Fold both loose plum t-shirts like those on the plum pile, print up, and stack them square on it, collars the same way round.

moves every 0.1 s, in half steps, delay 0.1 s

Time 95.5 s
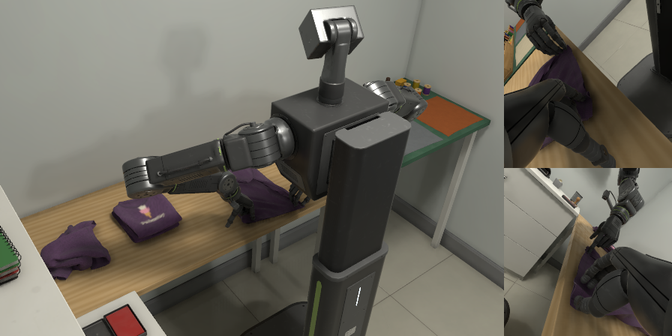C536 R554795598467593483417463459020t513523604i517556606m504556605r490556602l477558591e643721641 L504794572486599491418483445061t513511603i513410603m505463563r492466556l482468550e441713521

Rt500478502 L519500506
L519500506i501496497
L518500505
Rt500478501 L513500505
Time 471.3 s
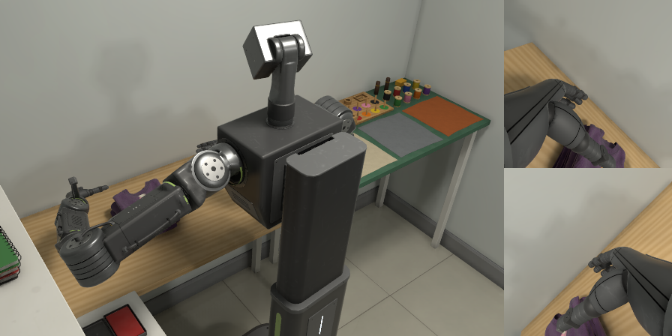C536 R470746602404522482493541591081t518491604i518590604m503590605r489591602l475589585e583754596 L397746549547522585584459464081t513511603i518411604m504410605r489410602l477412585e428703441

hold
hold
Rt499500500
hold
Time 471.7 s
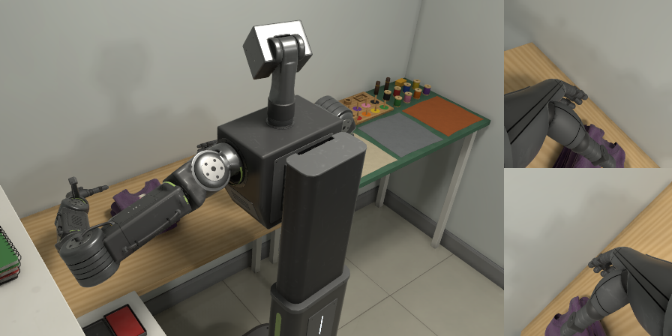C536 R470746602404522482493541591081t513490603i518589604m503590605r489590602l477587586e583754596 L397746549547522585584459464081t513511603i518411604m504410605r489410602l477412585e428703441

hold
hold
hold
hold
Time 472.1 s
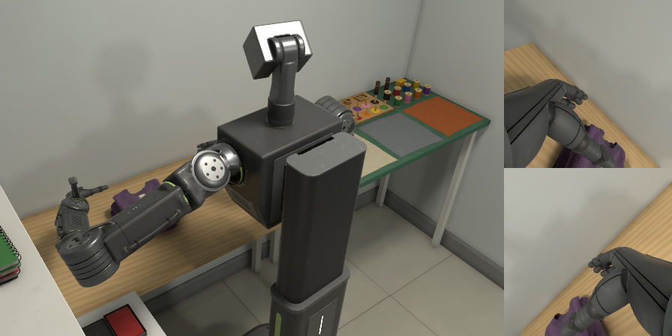C536 R470746602404522482493541591081t513490603i518589604m503590605r489590602l477587586e583754596 L397746549547522585584459464081t513511603i518411604m504410605r489410602l477412585e428703441

hold
hold
hold
hold
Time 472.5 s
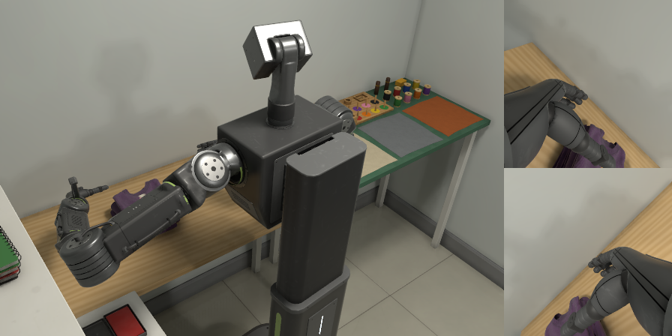C536 R470746602404522482493541591081t513490603i518589604m503590605r489590602l477587586e583754596 L397746549547522585584459464081t513511603i518411604m504410605r489410602l477412585e428703441

done
